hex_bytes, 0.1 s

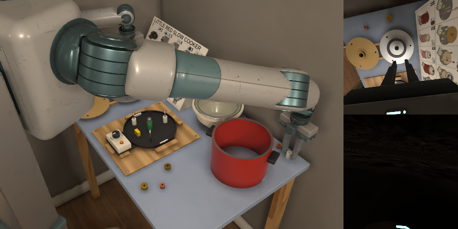R 426 936 886, 0 100 0, 58 0 -82, 33. L -197 814 1296, -1 100 0, 84 0 54, 29. Base. Camera 961, -1 64 77, 100 2 0

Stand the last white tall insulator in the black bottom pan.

8008038068017FC80FFFF800800800800800800C52800800800
